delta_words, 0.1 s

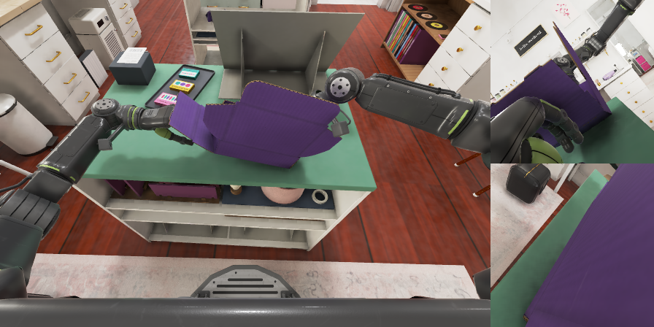R 111 465 377, 5 100 0, -100 5 7, 61, tips 15 6 124, 24 80 124, 6 83 124, -10 40 66, -21 39 60. L -146 443 395, 71 70 -6, -70 71 4, 19, tips 15 -29 125, 24 -65 125, 7 -62 125, -10 -40 66, -22 -39 59. Base. Head 0 55. Camera 1228, 0 82 58, 100 0 0

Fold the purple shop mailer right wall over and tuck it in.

R down 20 near 1 tipright 2 open 10t500500500i499514501m500508501r500500500l500500500 L right 1 up 2 tipaway 0 open 2t500500500i500499500m500495501r500500500l500500500 B500500500
